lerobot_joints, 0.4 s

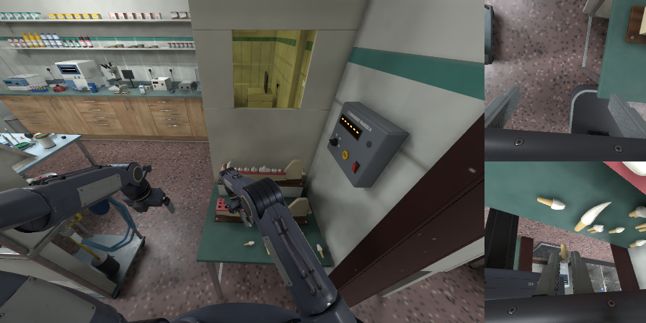R joints -36 77 -23 54 -3 102 -10, 455 -23 132, -54 -40 -73, 59 -81 1, 13. L joints 2 8 -9 107 -20 53 -3, 424 331 263, 17 0 -98, 0 -100 0, 110. Torso joints 563. Base. Camera 59 3 789, 78 1 -62, 1 -100 0
{"right_j1.pos": -35.5, "right_j2.pos": 76.8, "right_j3.pos": -23.2, "right_j4.pos": 53.9, "right_j5.pos": -2.5, "right_j6.pos": 102.3, "right_j7.pos": -9.7, "right_grip.pos": 12, "left_j1.pos": 2.3, "left_j2.pos": 7.9, "left_j3.pos": -9.5, "left_j4.pos": 107.0, "left_j5.pos": -20.1, "left_j6.pos": 52.5, "left_j7.pos": -2.9, "left_grip.pos": 100, "t1.pos": 562.7, "forward.pos": 0.0, "left.pos": 0.0, "turn_left.pos": 0.0}

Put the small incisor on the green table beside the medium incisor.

{"right_j1.pos": -37.0, "right_j2.pos": 75.4, "right_j3.pos": -21.3, "right_j4.pos": 60.9, "right_j5.pos": 10.1, "right_j6.pos": 97.3, "right_j7.pos": 8.1, "right_grip.pos": 9, "left_j1.pos": 2.3, "left_j2.pos": 7.9, "left_j3.pos": -9.5, "left_j4.pos": 106.9, "left_j5.pos": -20.1, "left_j6.pos": 52.6, "left_j7.pos": -2.9, "left_grip.pos": 100, "t1.pos": 562.6, "forward.pos": 0.0, "left.pos": 0.0, "turn_left.pos": 0.0}
